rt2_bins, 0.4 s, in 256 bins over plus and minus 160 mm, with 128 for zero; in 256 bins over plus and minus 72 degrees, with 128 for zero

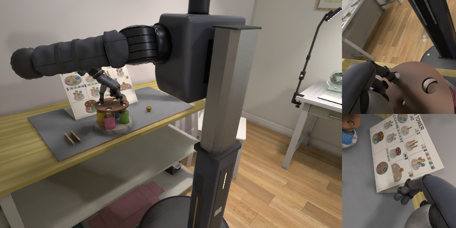R 495 -197 248, 0 0 -100, 52 86 0, 54, tips 15 12 125, 24 81 125, 7 82 126, -10 40 66, -22 40 59. L 381 186 135, 0 0 -100, 65 76 0, 54, tips 15 1 125, 15 -92 126, 6 -45 65, -10 -41 58, -22 -41 52. Base. Camera -490 569 550, 67 -59 -45, -64 -77 4

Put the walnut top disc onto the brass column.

0 128 128 128 128 128 128 110 128 128 128 128 128 128 128 128 128 128 128 128 128 128 128 128 129 127 128 128 128 152 128 128 128 128 128 128 128 128 128 128 128 128 128 128 128 128 128 128
